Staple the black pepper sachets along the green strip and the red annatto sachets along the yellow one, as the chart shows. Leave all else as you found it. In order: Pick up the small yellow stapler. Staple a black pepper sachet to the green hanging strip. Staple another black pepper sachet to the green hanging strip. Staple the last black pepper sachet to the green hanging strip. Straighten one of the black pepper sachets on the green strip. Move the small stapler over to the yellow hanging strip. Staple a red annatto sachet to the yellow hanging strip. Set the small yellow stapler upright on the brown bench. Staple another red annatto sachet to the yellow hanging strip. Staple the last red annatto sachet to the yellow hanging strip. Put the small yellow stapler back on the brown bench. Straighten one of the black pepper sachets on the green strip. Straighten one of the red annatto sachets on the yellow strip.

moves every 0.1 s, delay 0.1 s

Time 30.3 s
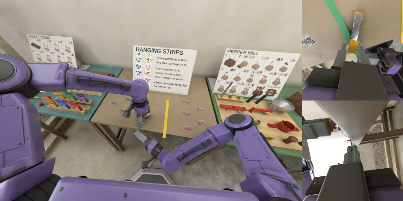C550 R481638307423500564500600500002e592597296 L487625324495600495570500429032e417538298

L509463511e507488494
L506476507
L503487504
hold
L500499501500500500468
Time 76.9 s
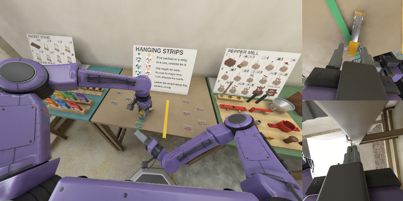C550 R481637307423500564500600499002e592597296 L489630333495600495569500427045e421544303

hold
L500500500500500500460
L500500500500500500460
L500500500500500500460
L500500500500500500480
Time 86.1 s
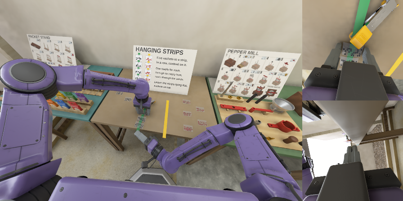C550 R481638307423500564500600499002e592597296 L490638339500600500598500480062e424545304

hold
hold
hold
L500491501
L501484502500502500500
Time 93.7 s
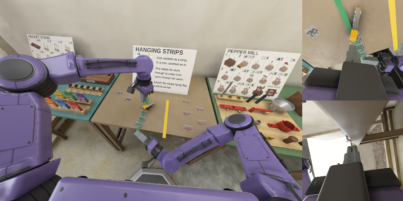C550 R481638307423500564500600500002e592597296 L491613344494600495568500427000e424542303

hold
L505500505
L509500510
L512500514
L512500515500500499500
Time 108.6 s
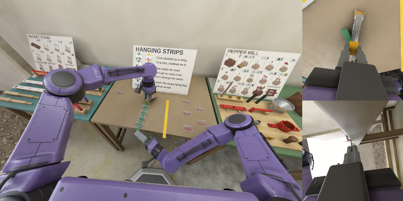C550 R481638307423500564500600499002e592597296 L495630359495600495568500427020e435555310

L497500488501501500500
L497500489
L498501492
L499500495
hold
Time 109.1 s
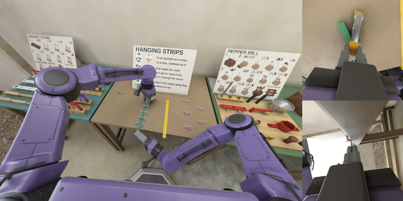C550 R481638307423500564500600500002e592597296 L495630355495600496568501426020e432554309

L500500499
hold
hold
L500500500500500500512
hold
hold
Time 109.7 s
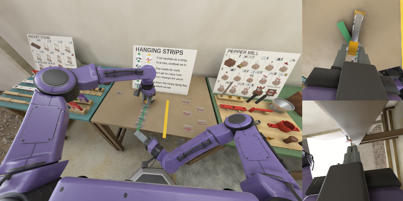C550 R481638307423500564500600500002e592597296 L494630355495600496568501426032e432553309

hold
L500496500
L501488501499500500500
L503475503e503493498
L506461508e508489497
L508455510e512488497
L509459511
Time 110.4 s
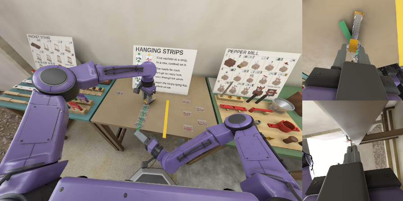C550 R481638307423500564500600500002e592597296 L495623356495600495568500426032e434551309

L507470509
L505483505
hold
L501497501
L500499501500500500468
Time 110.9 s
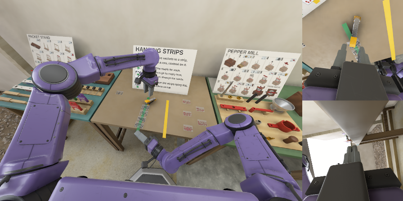C550 R481637307424500564500600499002e592597296 L498613359495600495568500426032e437548308

hold
L500500500
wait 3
L500499500
L497508497
L483556483e475517504
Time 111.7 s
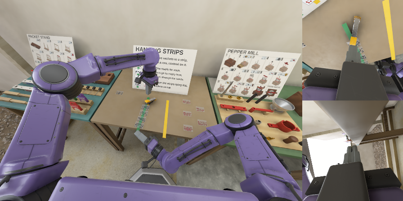C550 R481637307424500564500600500002e592597296 L498613359495600495568500426000e437548308

L472595471e463531506
L489547484e482516504
L514467506500500499500e515488497
L517428510e517473492
L504442500
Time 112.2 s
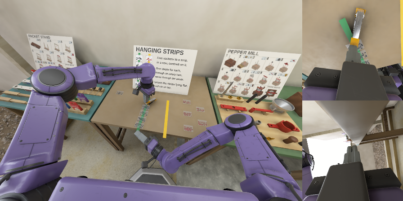C550 R481638307424500564500600500002e593597296 L496620356495600495568500427000e434550308

L491471491
hold
L493496496
hold
hold
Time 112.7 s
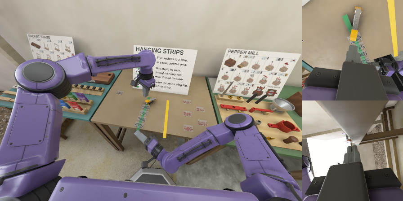C550 R481637307424500564500600499002e592597296 L494613354495600495568500427000e430546306

hold
L500504500500500500540
L501510501500500500540
L502516502500500500533
L503520502
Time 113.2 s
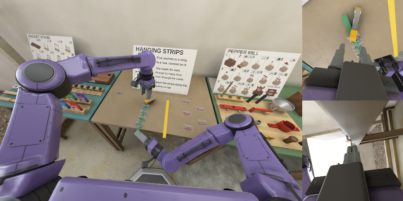C550 R481637307424500564500600500002e592597296 L494615354495600495568500427045e431547307

L502521502
L502522502
L502524502e502513506
L501526501e501514506
L501526500e501513505
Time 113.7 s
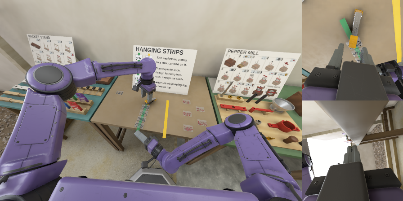C550 R481638307424500564500600500002e592597296 L495624355495600495568500427045e432551309

L500523500e500512504
L500516500
hold
hold
hold
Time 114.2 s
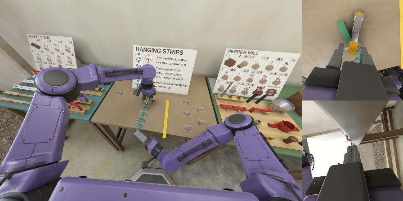C550 R481638307423500564500600500002e592597296 L495630355495600495568500427045e432554310

hold
L500500500500500500460
L500500500500500500460
L500500500500500500460
L500500500500500500480
hold
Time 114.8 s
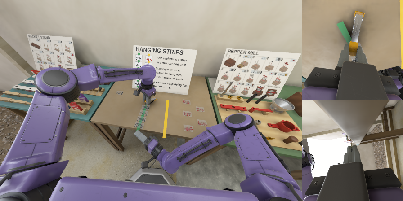C550 R481638307424500564500600500002e592597296 L495630355495600495568500427020e432554310

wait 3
L502500505500502500500
L503499510500504500500
L504499516500507500500
L505499520500510500500
L506500523500511500500
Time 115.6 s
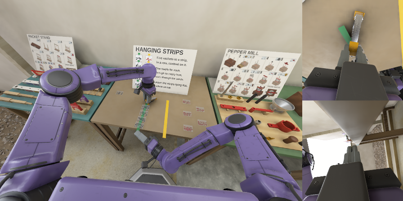C550 R481638307424500564500600499002e592597296 L496630359495600495564499423020e435556310

L506500524501512500500
L506500524501512500500
L505500523501511500500
L505500520501509500500
L504500517500507500500
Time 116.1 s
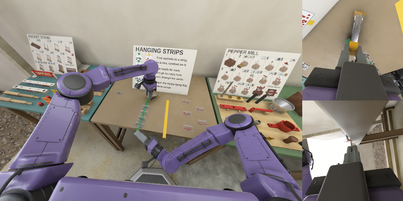C550 R481638307424500564500600499002e592597296 L498630368494600496551500414020e442560312

L503500511
L502500506
hold
hold
hold
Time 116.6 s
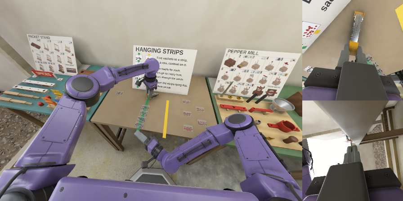C550 R481638307423500564500600500002e592597296 L498630371494600496548500412020e445562312

hold
L500500500501500500524
hold
hold
L500500500500500500500
L500496500500500500518
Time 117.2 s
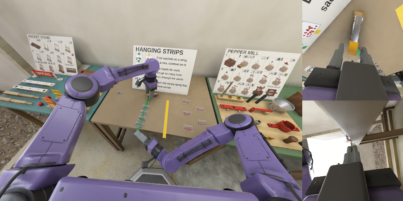C550 R481638307423500564500600500002e592597296 L498630371494600497548500412044e445562312

L500489500e500499501
L492482502500497500500
L477478506500490499500
L458481510501482499500
L442488515501474498500
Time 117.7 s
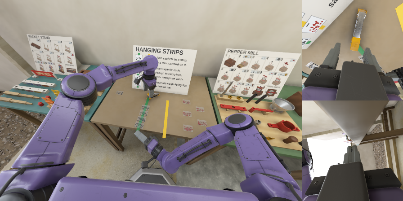C550 R481638307423500564500600500002e592597296 L493625372495600497555500416062e441559312

L431497517502470498500e454493495
L426502518502467498500e453498494
L424506518502467498500
L424509518502466499500
L426511518502467499500
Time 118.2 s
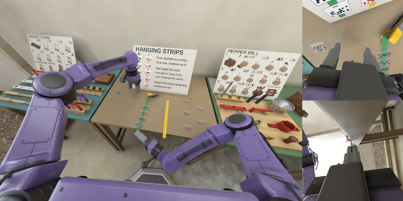C550 R481638307423500564500600499002e592597296 L467625379499600498583500445062e424558309

L428513518502468499500e470507493
L437512516502472499500e475509494
L450510513502478499500
L467507508501485500500
L482504504
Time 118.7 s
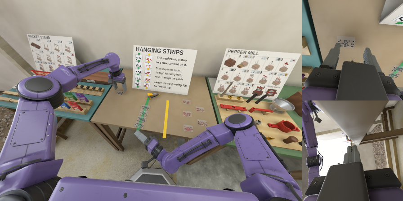C550 R481638307423500564500600499002e593597296 L444629384500600500597500477062e415560307

hold
hold
hold
hold
hold
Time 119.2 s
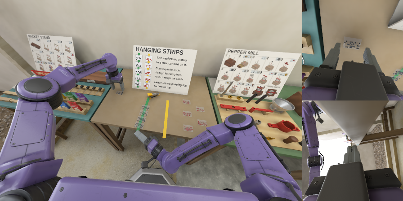C550 R481638307423500564500600500002e592597296 L442629385500600500598500480062e415560307

L500506500
L499512500500499500500
L498519500
L498521501500498500500
L499520501
L499516500
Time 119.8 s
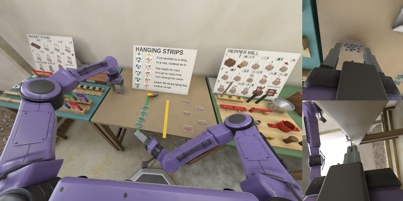C550 R481638307424500564500600499002e592597296 L442635385500600500598500482062e415563307

L500511500
L500506500501500500487
hold
hold
L500500500500500500500
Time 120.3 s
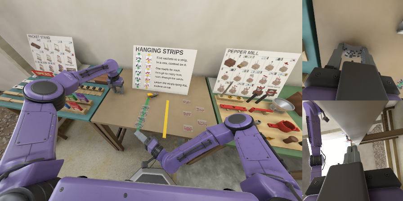C550 R481638307423500564500600500002e592597296 L442638385500600501598500482049e415564308

L500499500
L500496500
L500491500
L500485499
L500482499
L500485499
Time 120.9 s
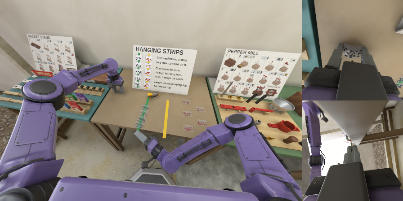C550 R481638307423500564500600500002e592597296 L442635385500600501598500482049e415562307

hold
hold
hold
hold
L508500496
L517499491e499498500
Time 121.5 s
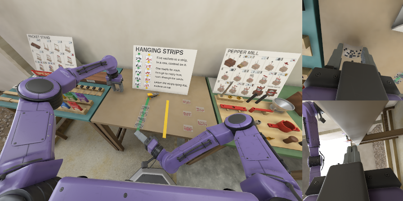C550 R481638307423500564500600500002e592597296 L442632385500600501598500482049e415561307

L534499483500501500500
L548498475
L560498469500502500500
L566498466e513486501
L569499464499502500500e518489503
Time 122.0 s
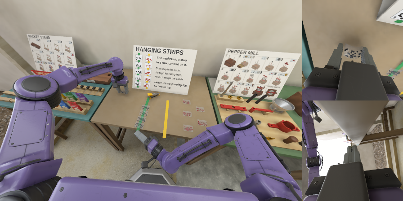C550 R481638307423500564500600500002e592597296 L456632378500600501598500481049e416557306

L569499464499502500500
L566500466
L562501470
L556504476
L550507482500501499500e529501506
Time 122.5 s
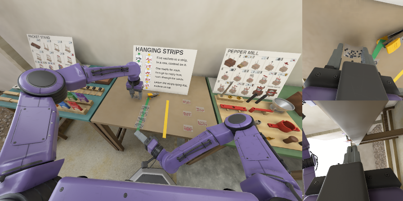C550 R481638307424500564500600500002e592597296 L481632365499600500598501479049e426553308

L539510487e524505506
L529512492e518507505
L517513495e512508505
L509512498
L504509499500500500500
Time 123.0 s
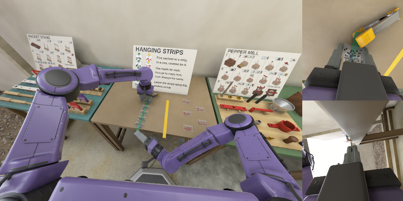C550 R481637307424500564500600500002e592597296 L494636361500600500598500478049e433555310

L501505499500500500513
hold
L500501500
L500500500
hold
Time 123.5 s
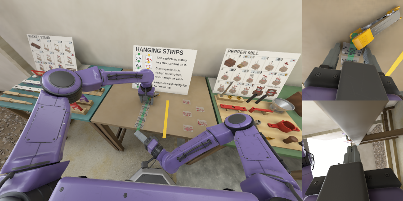C550 R481638307423500564500600500002e592597296 L495638361500600500598500478062e434555310

hold
L500492501
L501484502500502500500
L502481505499512501500
L504483509498524501500
L506487514497537502500e513514505
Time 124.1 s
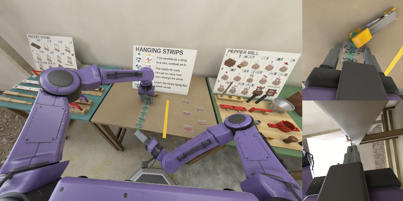C550 R481638307423500564500600500002e592597296 L495634362500600500596500473062e435554310

L506492518497544502500e517520507
L507494519497548503500e521521506
L507496519497548503500e524521505
L506496516497541502500
L505497512498531501500
